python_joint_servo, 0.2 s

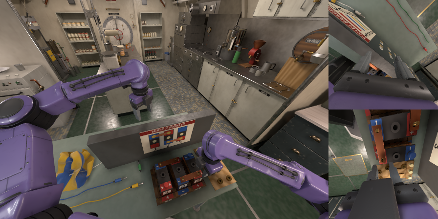R joints 69 45 108 130 -54 -127 6, 361 -109 168, 0 0 -100, 86 51 0, 34. L joints 117 46 80 97 -30 -120 -27, 502 198 323, 0 0 -100, 88 -48 0, 66. Torso joints 818. Base. Head 12 41. Camera 133 18 693, 74 16 -65, 21 -98 0
right.servo_j([1.213, 0.784, 1.886, 2.265, -0.947, -2.214, 0.100])
right.gripper.move(0.034)
left.servo_j([2.045, 0.810, 1.392, 1.699, -0.519, -2.090, -0.476])
left.gripper.move(0.066)
torso.move(0.818)
base.move(0.000, 0.000, 0.000)
head.move(0.211, 0.714)

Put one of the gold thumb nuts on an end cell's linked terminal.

right.servo_j([1.169, 0.841, 1.965, 2.242, -0.915, -2.259, -0.080])
right.gripper.move(0.042)
left.servo_j([2.044, 0.807, 1.392, 1.698, -0.520, -2.089, -0.475])
